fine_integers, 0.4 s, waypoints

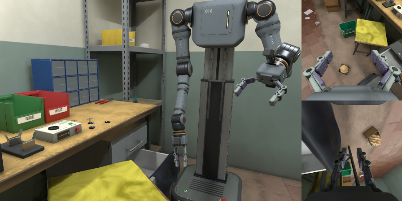R 316 -104 523, 29 19 -94, 1 98 20, 30. L 566 194 939, 64 -43 -64, -48 -87 10, 106. Camera 1300 172 1058, -89 -41 -19, -42 91 1
31586,-10384,52311,534,28378,2907,3034,56563,19434,93876,25367,-5873,11328,10599

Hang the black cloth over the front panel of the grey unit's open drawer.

32944,-12216,60081,506,28230,2816,7034,56574,19330,93901,25367,-5880,11346,10600
